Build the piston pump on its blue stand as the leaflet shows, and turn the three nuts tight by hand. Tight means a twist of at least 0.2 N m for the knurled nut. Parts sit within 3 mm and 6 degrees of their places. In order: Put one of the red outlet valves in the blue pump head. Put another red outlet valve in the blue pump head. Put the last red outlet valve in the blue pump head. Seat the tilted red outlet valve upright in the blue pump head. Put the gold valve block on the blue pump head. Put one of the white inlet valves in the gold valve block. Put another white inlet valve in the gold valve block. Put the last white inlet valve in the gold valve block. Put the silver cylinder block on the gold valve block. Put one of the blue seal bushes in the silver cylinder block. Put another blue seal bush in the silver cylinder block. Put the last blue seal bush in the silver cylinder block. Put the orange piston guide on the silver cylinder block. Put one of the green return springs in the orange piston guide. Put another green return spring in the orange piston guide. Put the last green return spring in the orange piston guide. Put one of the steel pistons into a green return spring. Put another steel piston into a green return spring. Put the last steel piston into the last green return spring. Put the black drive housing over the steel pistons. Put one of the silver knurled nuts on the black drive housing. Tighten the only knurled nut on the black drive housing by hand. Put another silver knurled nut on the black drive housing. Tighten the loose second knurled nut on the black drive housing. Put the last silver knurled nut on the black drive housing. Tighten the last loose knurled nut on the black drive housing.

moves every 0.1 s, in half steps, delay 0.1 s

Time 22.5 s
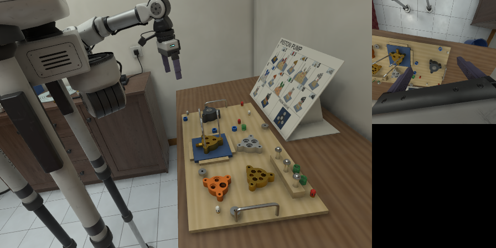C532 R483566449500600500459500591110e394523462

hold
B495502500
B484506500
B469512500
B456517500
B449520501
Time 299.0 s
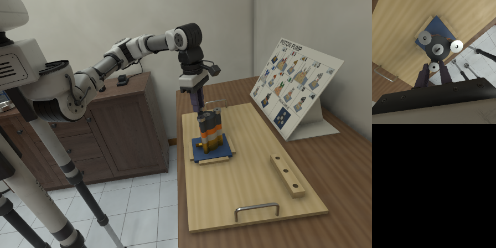C532 R503587408500600500441500419025e438541470

R498500500500620500500e496488499
R498500500500620500500
R500500500500622500500e502508500
R500500500500622500500e498492500
R500500500502620500500
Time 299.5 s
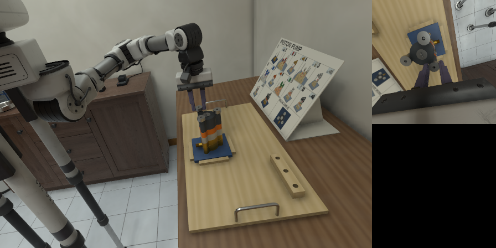C532 R503587408500600500401500515025e438542470

R500500500502620500500
R498500500500620500500e498502502
R498500500500620500500e494488501
R498500500500620500500
R498500500500620500500
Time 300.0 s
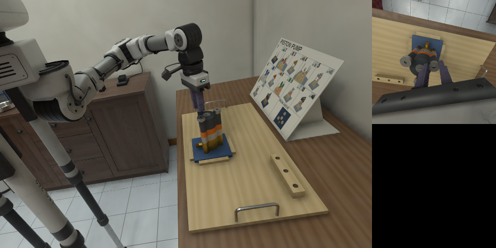C532 R503587408501600500466500594025e438542470

R498500500500618500510
R500500500500598500500
R500500500502570500500
R500500500500538500500
hold
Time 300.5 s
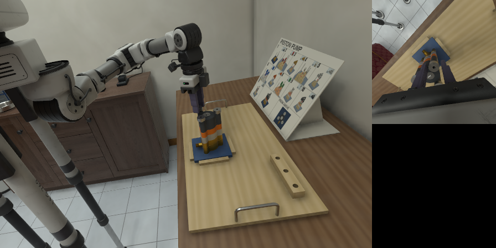C532 R503587408501600500547499588035e439547470

hold
hold
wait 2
R500500500502472500500
R498500500502440500500
R498500500500410500500
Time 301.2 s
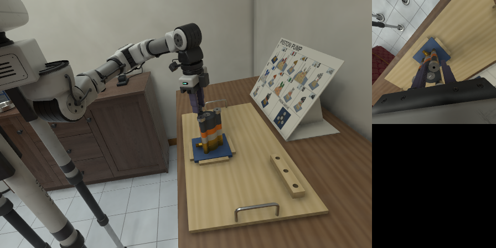C532 R503587408501600500543500590035e439547470

R500500500500392500500
R500500502500382500500
R500500500500380500500
R500500500500378500500
R500500500500378500500
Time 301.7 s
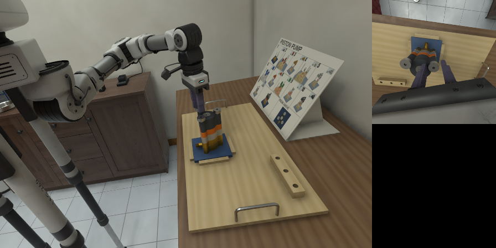C532 R503587408500600501452499588035e437540470

R500500500498380498500
R500498500500380498500
R500500500500380500500
R500500500500380500500
R500500500500380498500
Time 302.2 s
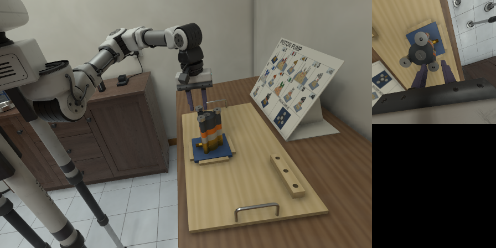C532 R503587408500600501400500499035e436531469

R500500500500380498500
R500500500500380498500e495480495
R500500500500380500500e500498500
R500500500498380500500e498498500
R500500500500380498500e500506502
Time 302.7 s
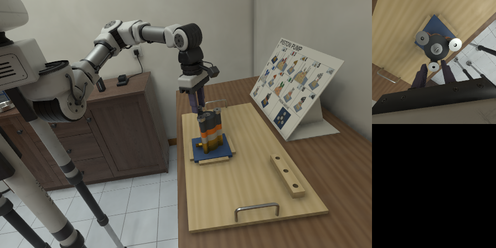C532 R503587408500600501454501411035e434525467

R500498500500380498500
R500500500500380500500e502508502
R500500502500380500500e502504500
R500500500500380500500e500498500
R500500500500380500500e500498500
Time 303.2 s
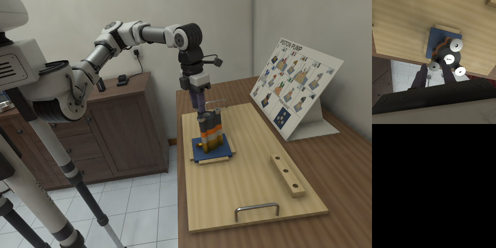C532 R503587408500600500557500418035e434525467

R500500500500380500500e500496498
R500500500500380498500e502506500
R500500500502382498465e500500500
R500500500500402500500
R500500500500430500500
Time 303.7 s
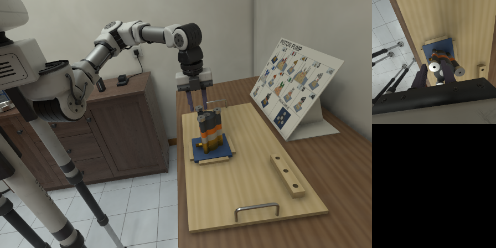C532 R503587408501600501599499511035e434525467

R500500500500462500500
hold
hold
hold
hold
hold
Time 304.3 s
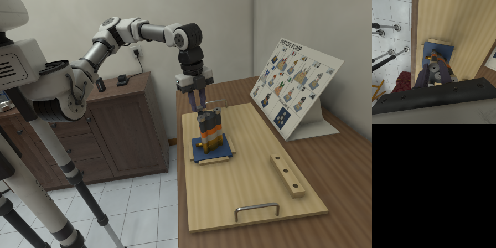C532 R503587408500600501591499542024e433522466

R498500500500528500500
R498500498498560500500
R498500498498592502500
R498500498500610502500
R498500498500620500500e509544511
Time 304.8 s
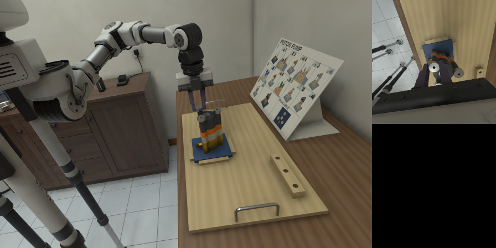C532 R504587408500600500600500496024e434525467

R498500500500622500500
R498500500500622500500
R498500500500622500500
R498500500500622500500
R498500500500624500500e507540505
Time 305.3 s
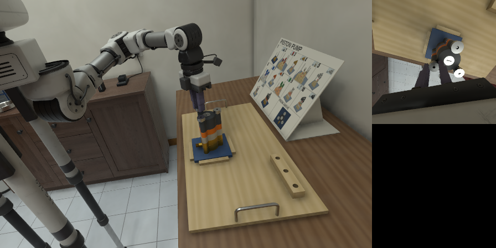C532 R503587408501600500544500410023e436535469

R498500500500624500500
R498500500500622502500
R498500500500622502500e504512501
R498500500500622500500e498494500
R498500500500622500500
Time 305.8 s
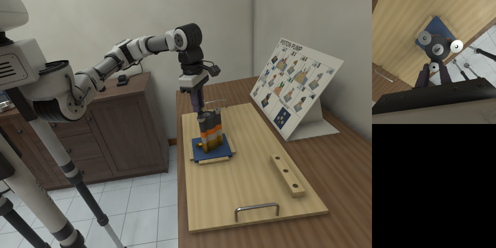C532 R503587408500600500440500420023e438542470

R498500500500622500500
R498500500500622500500e496490499
R498500500500622500500
R498500500500622500500
R498500500502622500500e504512501
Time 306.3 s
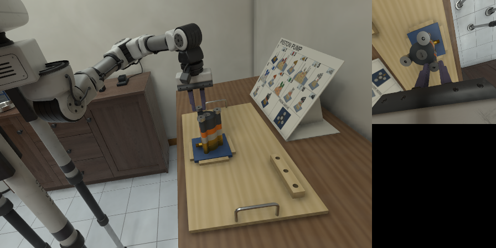C532 R503587408500600500401500515023e437541470

R498500500502622500500e498488500
R498500500500620500500
R498500500500620500500
R498500500500622500500e498494500
R498500500500622500500e496486499
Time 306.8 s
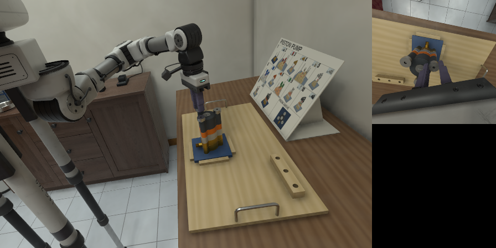C532 R503587408501600500467500594023e438544470

R498500500500618500511
R498500500502598500500
R498500500502572500500
R498500500500538500500
R498500500500514500500
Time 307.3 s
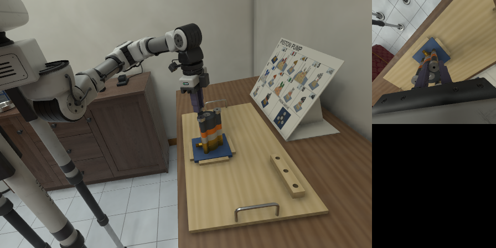C532 R503587408500600500549500587031e438544470

hold
hold
hold
hold
R502500500500470500500
R502500500500438500500
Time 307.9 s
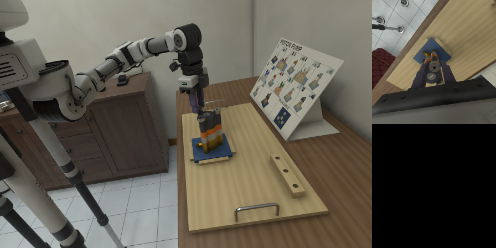C532 R503587408501600500550500587034e438545470

R502500502500410500500
R500500500500392500500
R500500500500382500500
R500500500500378500500
R500500500500378500500
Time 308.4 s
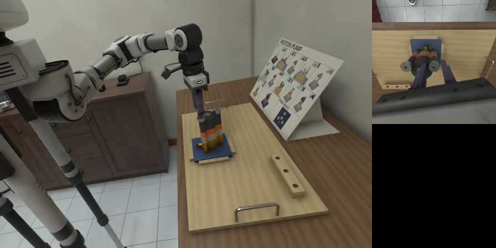C532 R503587408500600501463499593034e437539470

R500498500498380500500
R500500500500380500500
R500500500500378500500
R500500500500378500500
R500500500500380500500
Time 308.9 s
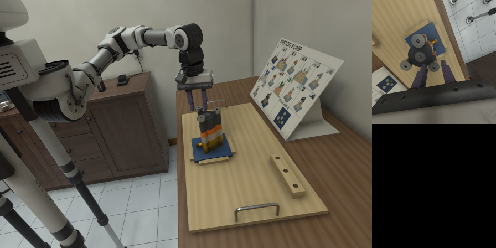C532 R503587408500600501401500510034e436530469

R500500500500380498500
R500500500500380498500e496490498
R500500500500380500500
R500500500500380500500e502508502
R500498500500378500500e498502502
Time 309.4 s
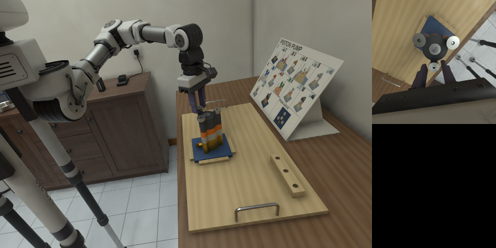C532 R504587408500600501444500417034e434524467

R500500498500378498500e499508504
R500500500500380500500e500502502
R500500500500380500500
R500500502500380500500e498500500
R500500500500380500500e500502500
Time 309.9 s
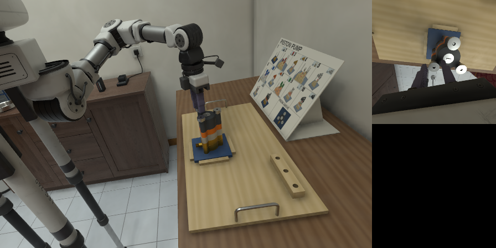C532 R504587408500600500548500412034e434524467

R500500500500380500500e502510502
R500500500502378500500e500498500
R500500500500378500500
R500500500500384500466e498496500
R500500500500404500500e502508502
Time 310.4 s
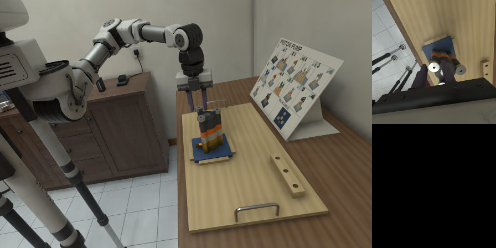C532 R504587408500600500600500501034e434523467

R500500500500430500500
R500500500502460500500
hold
R500500500500498500500
hold
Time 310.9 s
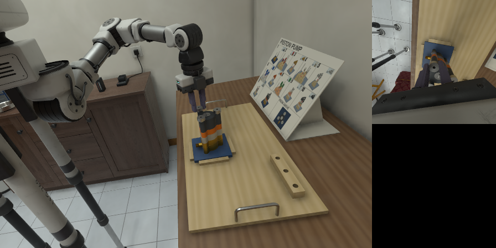C532 R503587408500600501590500543023e434522466

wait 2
R500500500500530500500
R500500500498562500500
R500500498498592500500e507538511
R500500498500608500500
R500500498500618500500
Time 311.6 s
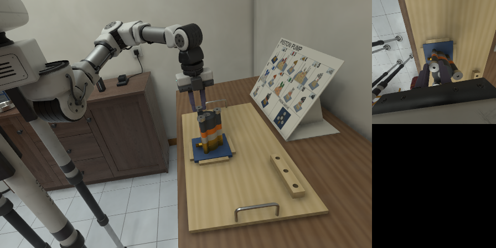C532 R503587408500600500600500506023e434527468

R500500500500620500500
R500500500500622500500
R500500500500622500500
R500500500500622500500e507542507
R500500500500620500500
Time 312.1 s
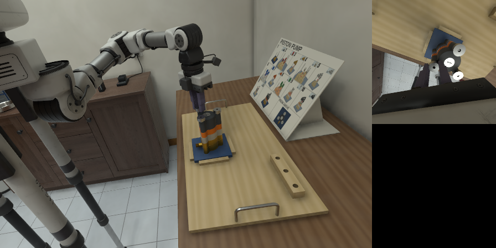C532 R504587408500600500553500415023e436535469

R500500500500620500500
R500500500500620500500
R500500500500622500500e502508500
R500500500500622500500e498494500
R500500500500620500500
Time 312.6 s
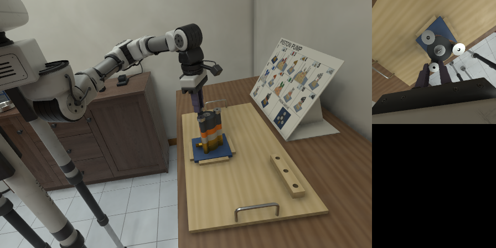C532 R504587408500600500449500414023e438543470

R500500502500620500500
R500500502500620500500e498494500
R500500502500622500500e496484499
R500500502500622500500
R500500502500620500500e502510500
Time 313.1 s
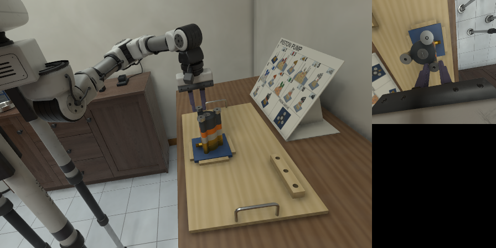C532 R503587408500600500400500505023e438542470

R500500502500620500500e496488499
R500500502500620498500
R500500502500622498500
R500500502500622500500e500502500
R500500500500620500500e496484499
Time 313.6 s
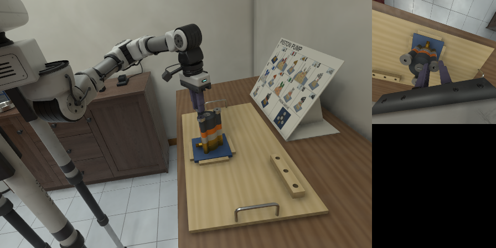C532 R503587408500600500458500591023e438543470

R500500500500616500511
R500500500500596500500
R500500500500572498500
R500500500500540498500
hold
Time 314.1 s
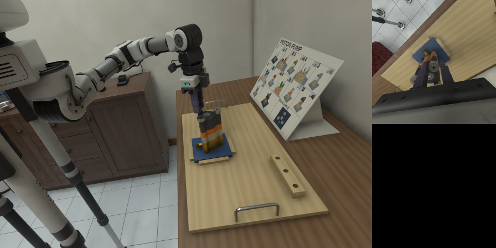C532 R503587408501600500546500589034e438544470

hold
hold
hold
hold
R502500500502470502500
R502500500502438502500
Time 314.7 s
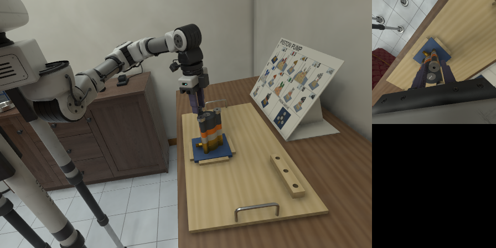C532 R503588408501600500550500587034e438545470

R500500500500410500500
R500498500500392500500
R500498500500382500500
R500500500500378500500
R500500500500378500500
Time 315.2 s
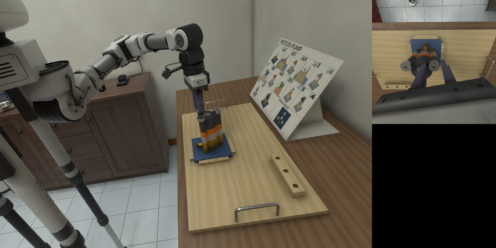C532 R504587408500600501464499593034e437538470

R500500500500380498500
R500500500500380498500
R500500500500378500500
R500500500500378500500
R500500500500380500500
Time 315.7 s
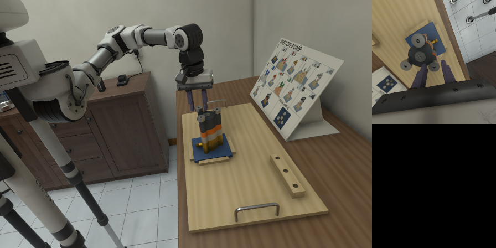C532 R504587408500600501401500510034e435530468

R500500500500380498500e495478495
R500500500500378498500e498496500
R500500500500378500500
R500500500500380500500e500504502
R500498500500380498500e498502502
